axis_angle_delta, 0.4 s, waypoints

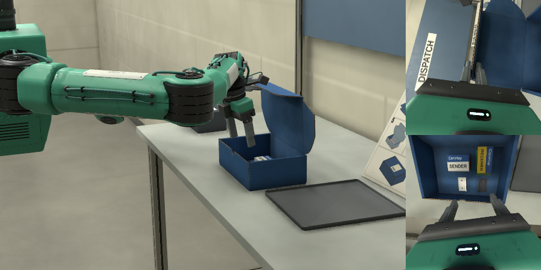R 647 -142 125, 20 9 -97, 20 -98 -5, 79. L 744 -23 245, 79 -62 3, 4 0 -100, 12. Base. Camera 46 -1727 602, 28 92 -27, 95 -30 -3

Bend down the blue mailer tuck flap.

right position: 2.1 -8.4 3.2; rotation: 0.25 -0.21 0.94 16.7
left position: 0.3 0.0 1.0; rotation: 0.02 1.00 0.01 17.6; gripper: 3.5
base: 0.0 0.0 0.0
